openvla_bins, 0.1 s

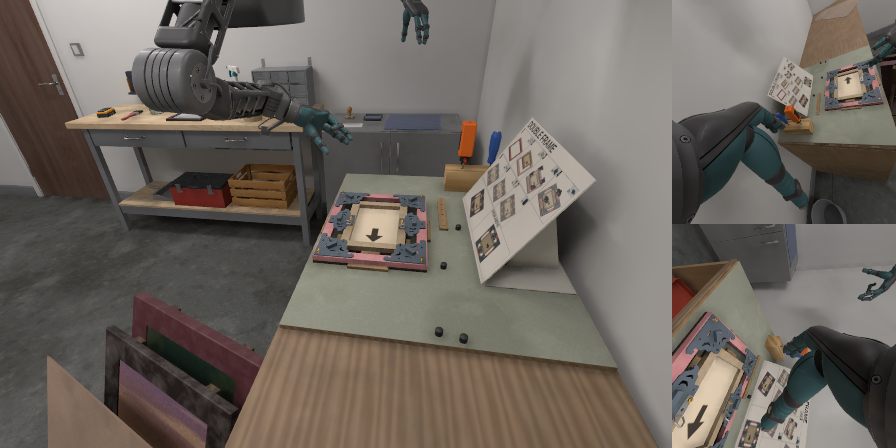R 2 -222 982, 69 72 -6, 53 -45 72, 96, tips 15 -11 123, 24 104 125, 7 105 126, -10 40 66. L 274 -659 1254, 5 85 52, -40 -46 79, 96, tips 15 13 123, 24 -104 125, 7 -107 125, -10 -40 66. Base. Camera 1392, -5 -85 -52

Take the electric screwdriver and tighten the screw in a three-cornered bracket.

140 124 131 131 133 135 195 128 128 128 128 128 128 128 127 128 128 128 128 128 128 128 128 128 128 255 128 128 128 128 128 128 128 128 128 128 128 128 128 128 128
